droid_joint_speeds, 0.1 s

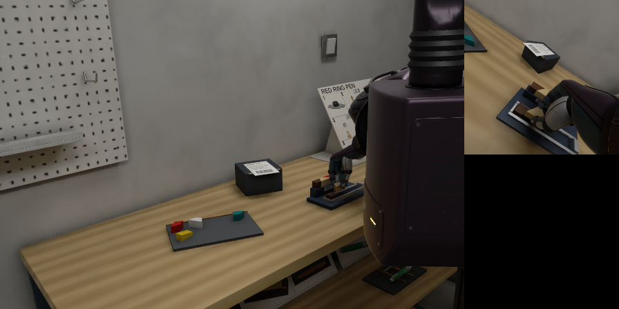R joints 60 138 -116 106 -8 9 121, 88 -566 57, 14 15 -98, 70 -72 -1, 6, tips 13 26 104, 13 53 105, 6 38 53, -8 35 48, -18 34 43. Torso joints 659. Base. Camera 239 552 481, 12 -95 -28, -99 -11 -5

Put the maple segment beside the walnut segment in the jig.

[0.14, -0.08, -0.13, -0.07, -0.01, -0.06, -0.05, 1.00, 0.000, 0.000, 0.000, 0.000, 0.000, 0.000, 0.000, 0.000, 0.000, 0.000, 0.000, 0.000, 0.000, 0.000, 0.000, 0.000, 0.000, 0.000, 0.00]
